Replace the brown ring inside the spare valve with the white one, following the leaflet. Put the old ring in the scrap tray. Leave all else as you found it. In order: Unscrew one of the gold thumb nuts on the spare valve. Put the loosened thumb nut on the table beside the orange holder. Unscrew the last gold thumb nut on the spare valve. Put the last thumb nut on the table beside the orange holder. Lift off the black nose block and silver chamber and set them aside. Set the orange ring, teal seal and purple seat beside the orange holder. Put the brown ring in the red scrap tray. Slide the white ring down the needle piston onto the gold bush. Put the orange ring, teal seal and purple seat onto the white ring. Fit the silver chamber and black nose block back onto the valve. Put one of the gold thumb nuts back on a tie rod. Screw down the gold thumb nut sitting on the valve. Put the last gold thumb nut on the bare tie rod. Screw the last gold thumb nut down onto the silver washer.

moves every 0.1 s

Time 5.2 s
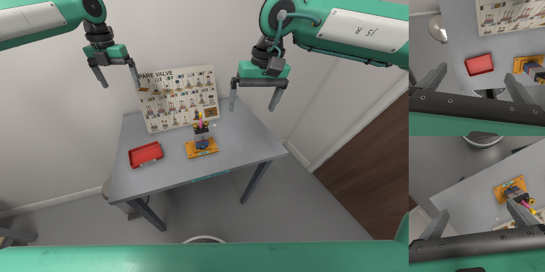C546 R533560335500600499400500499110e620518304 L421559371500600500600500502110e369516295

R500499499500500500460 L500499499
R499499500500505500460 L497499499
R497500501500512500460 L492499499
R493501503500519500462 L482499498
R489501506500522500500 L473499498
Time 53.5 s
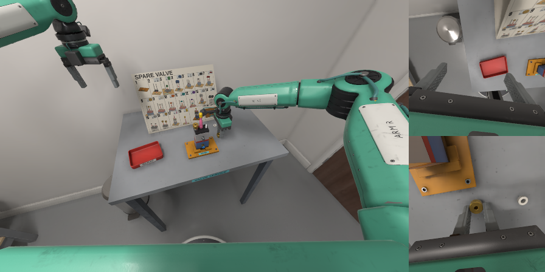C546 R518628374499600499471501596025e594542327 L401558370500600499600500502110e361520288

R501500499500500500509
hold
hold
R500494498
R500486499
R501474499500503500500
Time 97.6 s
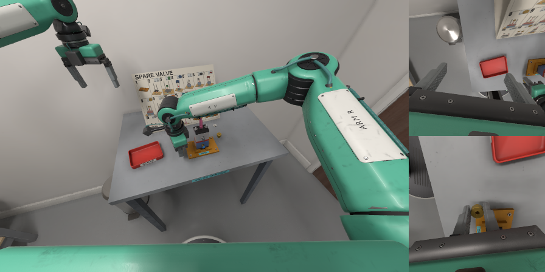C546 R471619336500600499460501592024e560535331 L401558370500600499600500502110e361520288

R498526496500511501500
R500517498500507500500
R501509499
R501504499
hold
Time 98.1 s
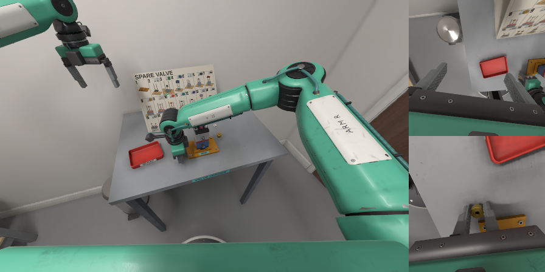C546 R470628335500600499471501596024e558540332 L401558370500600499600500502110e361520288

hold
hold
R501499499
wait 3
R501499499500500500532
hold
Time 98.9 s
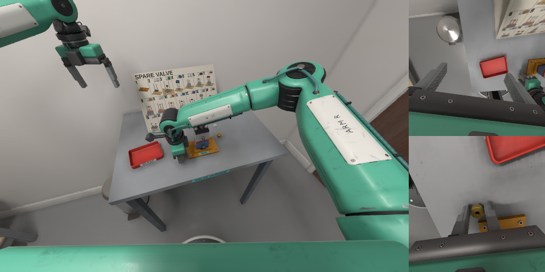C546 R470628335500600499471501596039e558540332 L401558370500600499600500502110e361520288

hold
hold
R501497499
R501490499
R503480500501500497500
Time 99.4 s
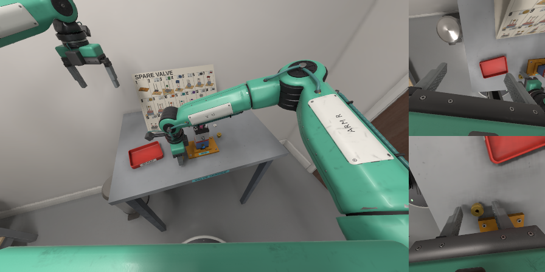C546 R471625335501600499471501596056e558539332 L401558370500600499600500502110e361520288

R506468503503500492500
R509459508504500488500
R513458512504500485500
R517460517505500484500
R520460521505500483500
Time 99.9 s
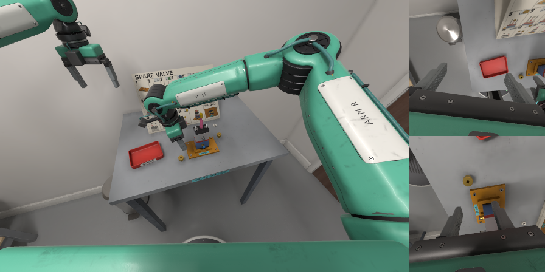C546 R477605342525597507470501596056e553525328 L401558370500600499600500502110e361520288

R522462523505500483500
R522470521506500483500
R520481517505500485500
R516495511503500491500
R512502507502500496500
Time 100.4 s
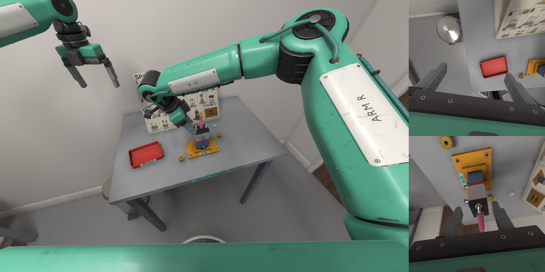C546 R486595352547587514470501596056e548517325 L401558370500600499600500502110e362520288

R508503503
hold
hold
hold
hold
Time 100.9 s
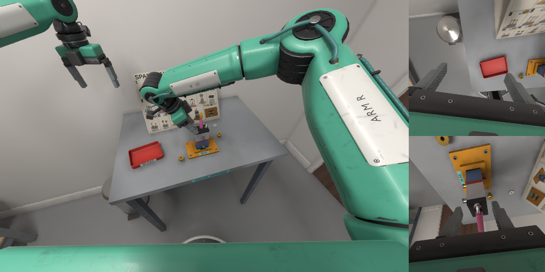C546 R487596352548587514470500596056e548517325 L401558370500600499600500502110e361520288

R504505500e499502501
R508510501500499500500e501504502
R510514502
R510516502
R509515502
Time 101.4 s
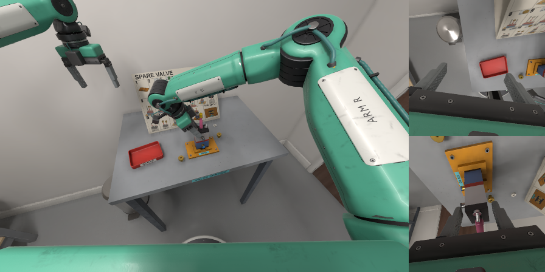C546 R491602354548587515470501595056e550519326 L401558370500600499600500502110e361520288

R508512501
R505506500
hold
R501499499
hold
R501499499500500500460
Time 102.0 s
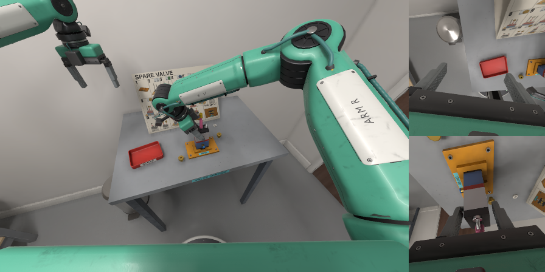C546 R492605354547587515470501595056e551520326 L401558370500600499600500502110e361520288

R501499499500500500460
R501499499500500500460
R501499499500500500490
R501499498500500500490
R501499498500500500490
R501498499
R501493499
R501487499
